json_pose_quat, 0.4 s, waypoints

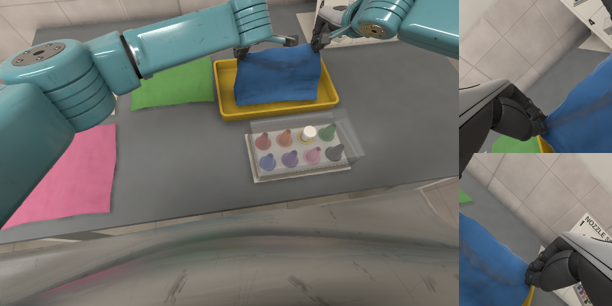R 570 -307 134, 15 0 -99, 99 -2 15, 0, tips 14 42 125, 21 47 124, 6 51 126. L 576 -107 134, 15 -1 -99, -99 1 -15, 0, tips 16 -38 125, 22 -50 125, 5 -44 124. Base. Head -9 66. Camera 117 -9 547, 40 -6 -91, -15 -99 0
{"right": {"position": [0.570, -0.307, 0.134], "rotation": [0.050, 0.712, 0.698, 0.053], "gripper": 0.000, "thumb": [0.014, 0.042, 0.125], "index": [0.021, 0.047, 0.124], "middle": [0.006, 0.051, 0.126]}, "left": {"position": [0.576, -0.107, 0.134], "rotation": [0.050, -0.701, 0.709, -0.054], "gripper": 0.000, "thumb": [0.016, -0.038, 0.125], "index": [0.022, -0.050, 0.125], "middle": [0.005, -0.044, 0.124]}, "base": [0.000, 0.000, 0.000], "head": [-0.150, 1.149]}

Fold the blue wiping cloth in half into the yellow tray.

{"right": {"position": [0.585, -0.307, 0.177], "rotation": [0.071, 0.707, 0.699, 0.074], "thumb": [0.020, 0.075, 0.107], "index": [0.018, 0.027, 0.114], "middle": [0.005, 0.039, 0.119]}, "left": {"position": [0.589, -0.106, 0.178], "rotation": [0.069, -0.700, 0.707, -0.074], "thumb": [0.019, -0.073, 0.108], "index": [0.018, -0.027, 0.114], "middle": [0.006, -0.036, 0.119]}, "head": [-0.151, 1.149]}
